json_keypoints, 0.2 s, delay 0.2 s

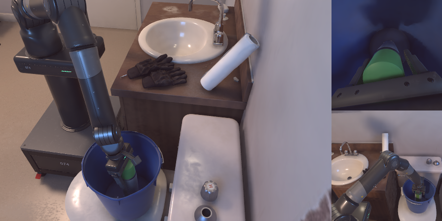R 496 481 181, 3 21 -98, 99 -16 -1, 84. Camera 992 699 1023, -71 -11 -70, -15 99 0
{"arm": {"points": [492.7, 455.6, 298.5, 444.7, 489.2, 181.6, 547.3, 472.3, 180.9]}}

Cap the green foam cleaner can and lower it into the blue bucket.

{"arm": {"points": [492.7, 455.6, 311.2, 432.0, 491.3, 194.3, 560.2, 470.1, 193.5]}}
